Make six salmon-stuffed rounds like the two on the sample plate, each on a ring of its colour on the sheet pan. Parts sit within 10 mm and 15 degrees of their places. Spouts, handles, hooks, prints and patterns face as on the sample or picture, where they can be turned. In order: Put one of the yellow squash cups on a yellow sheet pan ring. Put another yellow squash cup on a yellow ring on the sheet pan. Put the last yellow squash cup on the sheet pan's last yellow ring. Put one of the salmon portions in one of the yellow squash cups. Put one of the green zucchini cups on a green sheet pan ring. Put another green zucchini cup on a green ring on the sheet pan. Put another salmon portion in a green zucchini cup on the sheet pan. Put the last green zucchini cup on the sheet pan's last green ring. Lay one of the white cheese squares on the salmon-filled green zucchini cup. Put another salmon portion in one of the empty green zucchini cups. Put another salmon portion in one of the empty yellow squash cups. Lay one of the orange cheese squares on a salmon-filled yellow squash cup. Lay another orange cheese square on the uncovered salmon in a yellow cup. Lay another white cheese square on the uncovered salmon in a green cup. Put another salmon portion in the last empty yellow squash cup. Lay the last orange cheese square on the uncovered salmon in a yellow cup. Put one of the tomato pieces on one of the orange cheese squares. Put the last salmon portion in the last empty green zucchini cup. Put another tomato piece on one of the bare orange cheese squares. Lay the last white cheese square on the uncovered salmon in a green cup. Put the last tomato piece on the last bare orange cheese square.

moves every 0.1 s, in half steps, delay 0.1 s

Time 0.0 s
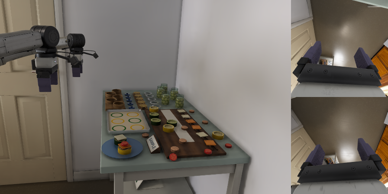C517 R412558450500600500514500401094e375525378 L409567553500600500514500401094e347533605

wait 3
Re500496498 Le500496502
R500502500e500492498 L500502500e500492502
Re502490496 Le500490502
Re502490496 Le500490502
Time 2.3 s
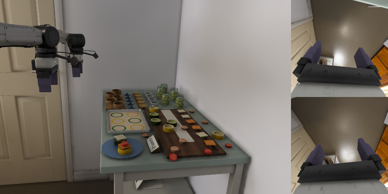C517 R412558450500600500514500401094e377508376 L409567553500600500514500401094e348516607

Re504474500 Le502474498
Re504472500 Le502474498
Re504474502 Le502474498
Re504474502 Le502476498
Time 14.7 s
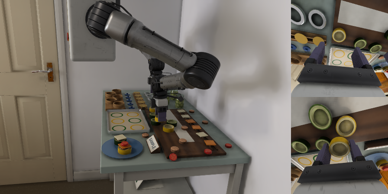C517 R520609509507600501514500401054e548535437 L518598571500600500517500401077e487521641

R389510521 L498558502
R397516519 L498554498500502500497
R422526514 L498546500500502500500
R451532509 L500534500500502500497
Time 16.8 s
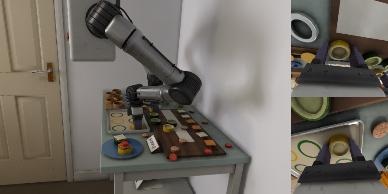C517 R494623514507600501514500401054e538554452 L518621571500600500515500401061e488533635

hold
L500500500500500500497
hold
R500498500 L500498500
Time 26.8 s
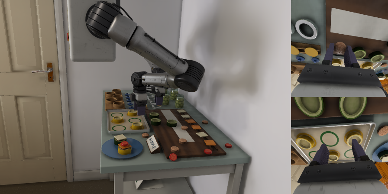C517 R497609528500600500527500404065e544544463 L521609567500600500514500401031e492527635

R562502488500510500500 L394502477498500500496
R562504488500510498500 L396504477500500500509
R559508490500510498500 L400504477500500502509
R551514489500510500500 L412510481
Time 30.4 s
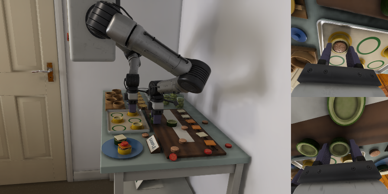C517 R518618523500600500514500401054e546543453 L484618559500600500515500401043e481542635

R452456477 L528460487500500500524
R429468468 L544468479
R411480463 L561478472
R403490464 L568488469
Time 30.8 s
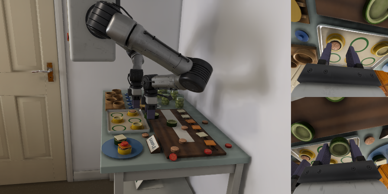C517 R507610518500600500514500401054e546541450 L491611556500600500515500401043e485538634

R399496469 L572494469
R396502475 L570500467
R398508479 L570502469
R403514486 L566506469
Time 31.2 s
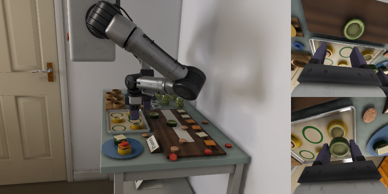C517 R486609512500600500514500401054e542549452 L506610550500600500515500401067e494537627

R416522491 L557512474
R442530496 L540520482
R468528499 L525518491
hold
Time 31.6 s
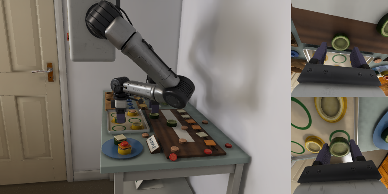C517 R471615510500600500514500401054e534559457 L516613545500600500515500401067e500537620

hold
hold
R500500500
hold
R500502500 L500502500500500500497
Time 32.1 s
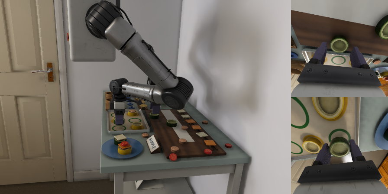C517 R470615510500600500514500401054e532561457 L517613545500600500515500401067e500538620

R500514500 L500514500500500500496
R500528500 L498528500
R498532498 L498532500
R498528498 L500528500498500500497
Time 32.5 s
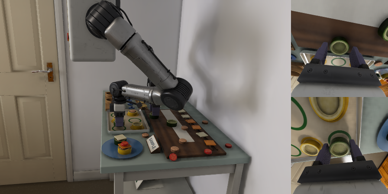C517 R470619510500600500514500401054e532562457 L517617545500600500515500401063e500539619

R500518500 L500520500
R502512502 L500514500500500500500
R500506502 L500506500
hold
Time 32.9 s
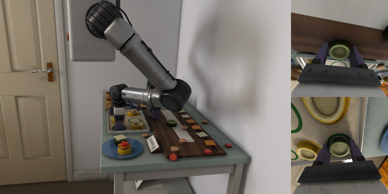C517 R470623510500600500514500401054e530563457 L517621545500600500515500401060e499542618

hold
R500500500500500500511 L500500500500500500497
L500500500500500500496
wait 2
L500500500500500500497
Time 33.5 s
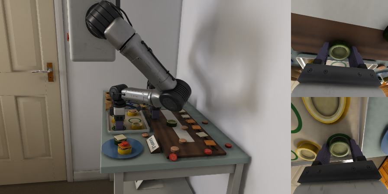C517 R470623510500600500514500401061e530563457 L517621545500600500515500401056e499542618

hold
hold
hold
R500492500 L500494500
R500478500 L500484500
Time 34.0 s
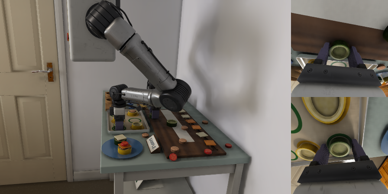C517 R470623510500600500514500401065e530563457 L517621545500600500515500401054e499542618

R506460497 L496468500
R519448490 L490456497
R541446476500500500497e532464465 L473454491
R564456463 L450462483
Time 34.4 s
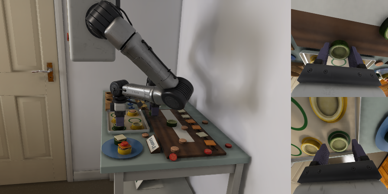C517 R472616510500600500514500401065e533560456 L516615545500600500515500401054e500539619

R584472450 L430476479
R594488446 L420490476
R594502448500500498497 L422504476
R592514449 L424514476
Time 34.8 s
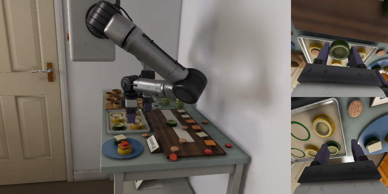C517 R487609501500600500514500401062e541548441 L503609541500600500515500401054e499541620

R575526458500500500497 L438524481
R551536471 L459530488
R526534487500500500497 L480528496
hold
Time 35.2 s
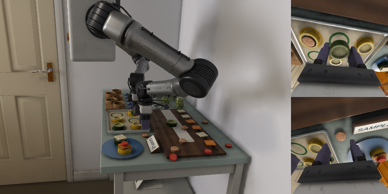C517 R503614492500600500514500401056e543539427 L491614537500600500515500401054e496548616

R502504500500500500497 L498504500
R500500500
R500500500500500500497
R500508500 L500508502
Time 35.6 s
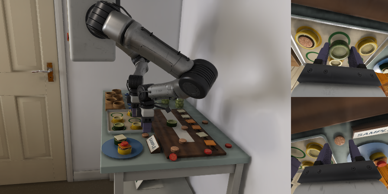C517 R504616492500600500514500401050e543539426 L490616537500600500515500401054e495549616

R500522502500500500497 L500520500
R498530502 L500530500
R498530502498500500497 L498530500
R500524500 L500524500
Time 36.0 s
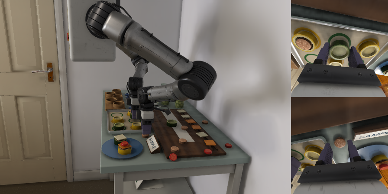C517 R504620492500600500514500401044e542541427 L490619537500600500515500401054e494550615

R500516500500500500497 L500516500
R500508500 L500508500
R500504500 L500504500
hold
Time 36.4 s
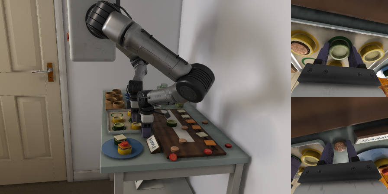C517 R504624492500600500514500401038e541543428 L490623537500600500515500401054e493552615

hold
R500500500500500500497 L500500498500500500511
R500500500500500500496
hold
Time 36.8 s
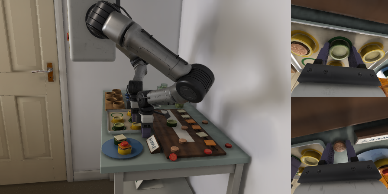C517 R504624492500600500514500401035e541543428 L490623537500600500515500401054e493552615

R500500500500500500497
hold
hold
R500492500 L500490500
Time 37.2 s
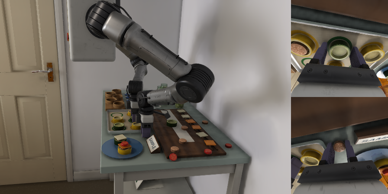C517 R504624492500600500514500401032e541543428 L490623537500600500515500401065e493552615

R500482500 L500476500
R498468502 L510458505
R493456505 L523446510
R478448514 L551446515500500500503
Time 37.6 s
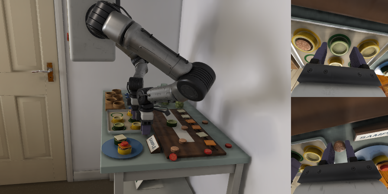C517 R503619492500600500514500401032e542542427 L491617537500600500515500401065e494550616

R459450524 L581458517
R442462534 L602474505
R429476541 L610488487
R423488542 L610496465
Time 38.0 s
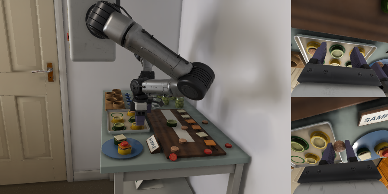C517 R495610497500600500514500401032e543543433 L508610539500600500514500401068e500541618

R423496542 L608500451
R425502542 L599504440
R427506541 L591508435
R436510536 L575512439
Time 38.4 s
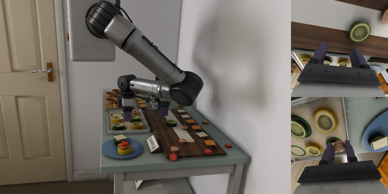C517 R479610506500600499514500401032e538553448 L529610529500600500514500401068e509538606

R453514527 L555518452
R472514517 L534516467
L516510486
hold
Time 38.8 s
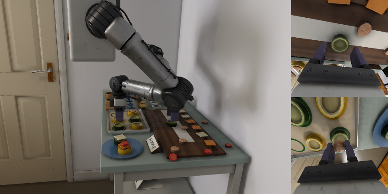C517 R470612511500600499514499401032e532561458 L539613520500600500514500401068e514540593

R500500500
hold
hold
R500514498 L498514500500500500497
R500528496 L498528500500500500496
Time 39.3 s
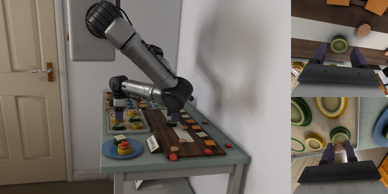C517 R470612511500600500514500401032e532561458 L539613520500600500514500401068e514540593

R499534494 L498534500
R498528496 L500528500
R500520500 L500520500
R502512502 L500514500500500500497
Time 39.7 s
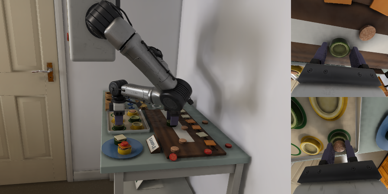C517 R470618510500600499514499401032e531562457 L539619520500600500514500401064e512543591

R500506500
L500502500500500500497
hold
R500500500500500500511 L500500500500500500497
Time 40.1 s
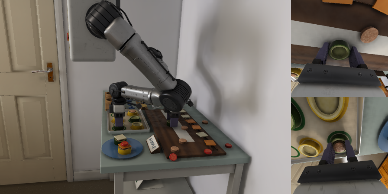C517 R470620510500600500514500401032e530563456 L539621520500600500514500401058e512544591

hold
L500500500500500500497
hold
hold
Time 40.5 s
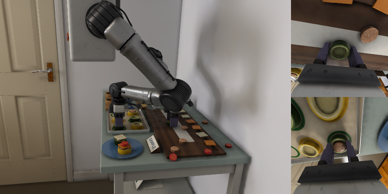C517 R470620510500600500514500401040e530563456 L539621520500600500514500401054e512544591

hold
R500496500 L500498500
R500484500 L500486500
R504470498 L500474502
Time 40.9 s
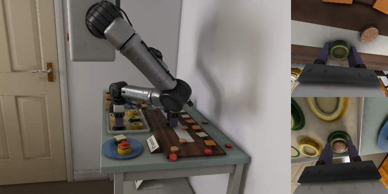C517 R470619510500600500514500401043e530563456 L539620520500600500514500401054e512544591

R523460488500498500500 L489462511
R545458473500496500510 L474456521
R571468455500494500500 L452460533
R590480447500494500500 L435472543500500502500
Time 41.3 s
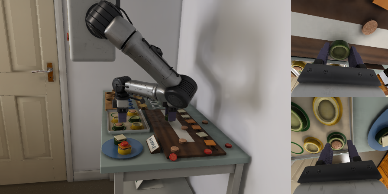C517 R476611507500600500516500401043e535558453 L535612523500600500514500401054e513540595

R600490444500494500500 L422484550
R604494447500494500500 L420492552500500502500
R608498451500494500500 L418496552
R609500455500494500500 L416500552500500504500
